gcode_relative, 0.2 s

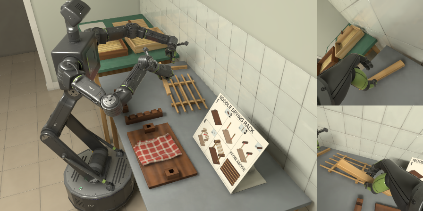R 514 -19 269, -8 42 -91, 95 31 6, 19, tips 15 29 125, 24 61 126, 6 63 125, -10 42 58, -21 41 53. L 526 557 78, 1 0 -100, 21 -98 0, 38, tips 15 -20 124, 24 -73 126, 6 -73 126, -10 -40 66, -21 -39 60. Base. Camera 666 -1524 1166, -10 80 -59, 99 10 -3

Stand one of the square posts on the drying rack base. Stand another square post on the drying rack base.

T1 G91 G1 X0.0 Y0.0 Z0.0 A0.0 B0.0 C0.0 S3.4
T2 G91 G1 X-2.0 Y2.1 Z-15.9 A0.0 B0.0 C0.0 S37.7
